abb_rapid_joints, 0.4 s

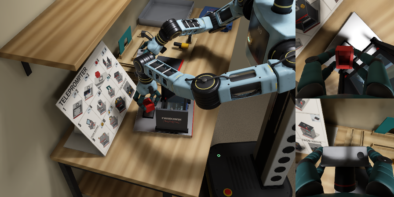R joints 22 39 -30 116 16 -83 138, 555 -243 138, 65 -11 -75, -17 -99 0, 94, tips 19 -54 131, 19 56 132, -19 55 132, -19 -55 132. L joints 75 6 -88 60 -103 83 -98, 539 9 80, 0 0 -100, -89 -46 0, 33, tips 19 24 130, 19 -25 131, -19 -25 131, -19 24 131. Torso joints 703. Base. Camera 521 958 1024, 1 -72 -69, -100 3 -5
T_ROB_R: MoveAbsJ [22.3,38.7,-30.0,116.2,15.7,-83.0,137.6], vmax, fine, tool0;
T_ROB_R: g_MoveTo 93.7;
T_ROB_R: Set_thumb [19.1,-54.4,131.4];
T_ROB_R: Set_index [18.6,55.5,131.8];
T_ROB_R: Set_middle [-18.6,55.3,131.5];
T_ROB_R: Set_ring [-18.6,-54.8,131.8];
T_ROB_L: MoveAbsJ [75.4,6.2,-87.7,59.9,-103.1,83.4,-98.3], vmax, fine, tool0;
T_ROB_L: g_MoveTo 32.8;
T_ROB_L: Set_thumb [18.6,23.8,130.0];
T_ROB_L: Set_index [18.6,-25.2,131.0];
T_ROB_L: Set_middle [-18.6,-25.5,130.9];
T_ROB_L: Set_ring [-18.6,23.6,130.8];
Set_torso [703.4];
Set_base [0.0,0.0,0.0];

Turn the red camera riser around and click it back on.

T_ROB_R: MoveAbsJ [22.3,38.7,-30.0,116.3,15.8,-83.2,137.6], vmax, fine, tool0;
T_ROB_R: g_MoveTo 79.2;
T_ROB_R: Set_thumb [19.7,-19.4,130.4];
T_ROB_R: Set_index [17.6,0.5,124.8];
T_ROB_R: Set_middle [-19.6,0.3,123.5];
T_ROB_R: Set_ring [-19.6,0.2,123.8];
T_ROB_L: MoveAbsJ [75.5,6.5,-89.1,60.0,-102.2,81.9,-121.6], vmax, fine, tool0;
T_ROB_L: g_MoveTo 18.2;
T_ROB_L: Set_thumb [18.6,-5.3,116.6];
T_ROB_L: Set_index [18.6,19.4,104.4];
T_ROB_L: Set_middle [-18.6,19.0,105.0];
T_ROB_L: Set_ring [-18.6,-18.9,104.5];
